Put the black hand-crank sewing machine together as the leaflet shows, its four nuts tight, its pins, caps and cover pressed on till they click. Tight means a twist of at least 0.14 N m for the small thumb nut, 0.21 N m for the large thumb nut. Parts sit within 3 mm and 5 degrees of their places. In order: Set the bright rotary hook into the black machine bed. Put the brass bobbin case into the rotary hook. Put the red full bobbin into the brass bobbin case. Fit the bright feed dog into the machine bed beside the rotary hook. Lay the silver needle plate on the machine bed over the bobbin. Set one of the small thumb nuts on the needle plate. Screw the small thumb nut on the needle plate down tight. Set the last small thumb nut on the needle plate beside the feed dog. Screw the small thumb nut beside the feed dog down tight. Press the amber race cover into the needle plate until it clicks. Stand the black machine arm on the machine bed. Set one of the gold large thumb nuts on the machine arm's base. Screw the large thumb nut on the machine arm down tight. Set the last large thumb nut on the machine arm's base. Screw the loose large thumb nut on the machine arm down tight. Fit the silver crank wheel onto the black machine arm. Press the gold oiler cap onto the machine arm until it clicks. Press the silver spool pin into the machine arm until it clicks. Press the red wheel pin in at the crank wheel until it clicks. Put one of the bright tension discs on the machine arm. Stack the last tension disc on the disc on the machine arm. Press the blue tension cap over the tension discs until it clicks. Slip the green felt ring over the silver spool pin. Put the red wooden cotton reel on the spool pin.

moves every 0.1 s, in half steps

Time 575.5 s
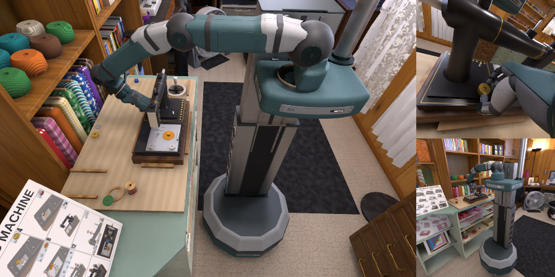C549 R445664429519596521587494451014t514527606i517568609m506544570e485573417

Rt505498500i501501499
Rt504498500
Rt500499500i500501500
Rt502497500i499501500m500499503
Rt504497501m500499504
Rt505495500i499501499
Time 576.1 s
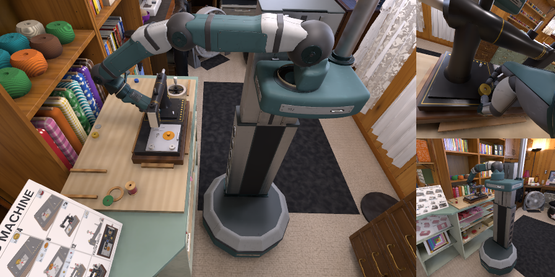C549 R446664430519596521587494451015t512527606i517570608m506543572e485572418

Rt507494501i500502500m500500502
Rt507493501i500502500
R500502510500500500500t508493501
hold
Rt508493501
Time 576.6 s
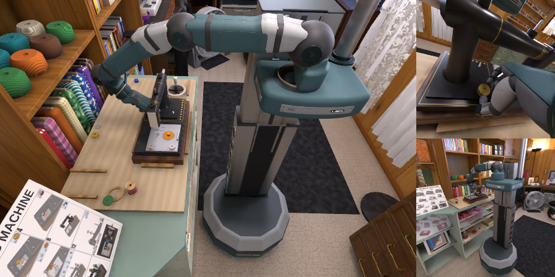C549 R446664429519596521587494451019t514524606i517572608m506543574e485572417

Rt509493501
hold
hold
R498500512t504494501i500495500
R500502510t503496501
R500502508500500500500t502496501i500495500
